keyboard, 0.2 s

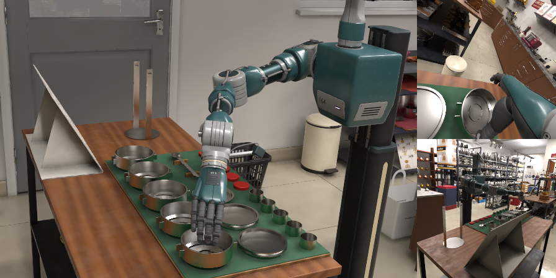R 50 644 1158, -1 100 -5, -9 -5 -100, 96, tips 15 -29 113, 21 122 113, 4 123 114, -13 123 111, -29 119 90. Base. Camera 737, 2 34 94, 100 -5 0

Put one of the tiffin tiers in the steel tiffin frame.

> a1 f11 s1
